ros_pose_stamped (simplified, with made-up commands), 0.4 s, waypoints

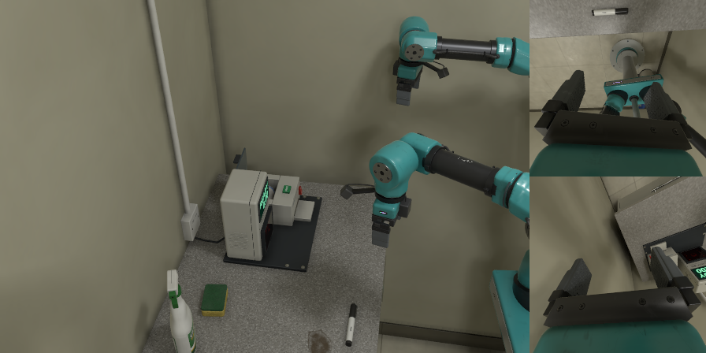R 431 -490 406, 0 0 -100, 36 93 0, 94. L 528 51 360, 0 0 -100, -36 -93 0, 94. Camera 674 1150 1393, 10 -78 -62, -100 -8 -6
right_pose: {position: {x: 0.4305, y: -0.4903, z: 0.4063}, orientation: {x: -0.181, y: -0.984, z: 0.000, w: 0.000}}
right_gripper: {position: 0.0940}
left_pose: {position: {x: 0.5279, y: 0.0510, z: 0.3597}, orientation: {x: -0.984, y: 0.181, z: 0.000, w: 0.000}}
left_gripper: {position: 0.0940}

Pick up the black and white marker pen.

right_pose: {position: {x: 0.4339, y: -0.4797, z: 0.3992}, orientation: {x: -0.193, y: -0.981, z: -0.007, w: 0.005}}
right_gripper: {position: 0.0877}
